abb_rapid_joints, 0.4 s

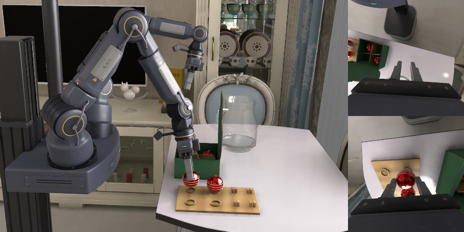R joints -39 48 -26 112 -30 27 48, 446 -111 817, 18 -17 -97, 3 98 -17, 54. L joints 51 28 52 83 -29 92 13, 421 347 1011, -21 -22 -95, -17 97 -18, 24. Torso joints 485. Base. Camera 451 -1414 1413, -5 96 -29, 100 5 1
T_ROB_R: MoveAbsJ [-39.4,48.0,-25.5,111.7,-30.1,26.9,47.8], vmax, fine, tool0;
T_ROB_R: g_MoveTo 54.1;
T_ROB_L: MoveAbsJ [51.3,27.9,52.0,82.9,-28.8,92.3,12.5], vmax, fine, tool0;
T_ROB_L: g_MoveTo 23.7;
Set_torso [485.0];
Set_base [0.0,0.0,0.0];

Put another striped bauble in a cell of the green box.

T_ROB_R: MoveAbsJ [-38.3,36.5,-20.1,111.1,-32.0,36.4,33.5], vmax, fine, tool0;
T_ROB_R: g_MoveTo 50.2;
